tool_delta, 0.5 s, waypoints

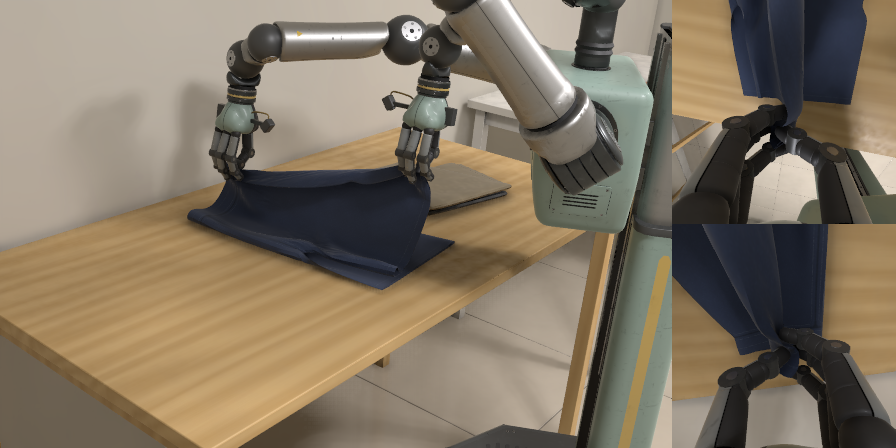R -181 617 1708, -9 99 -11, -60 -14 -79, 1, tips 0 -2 140, 23 4 144, 0 16 148, -23 2 143. L 184 534 1521, -8 99 -11, 60 14 79, 0, tips 0 -1 140, 23 0 143, 0 -18 148, -23 4 140. Base. Camera 721, 2 39 92, 100 -6 0

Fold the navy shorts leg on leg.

R498493505497500500499t500517490i500493496m500478491r500495497 L501520512499500500500t500484489i500505497m500523491r500501500 B500500500
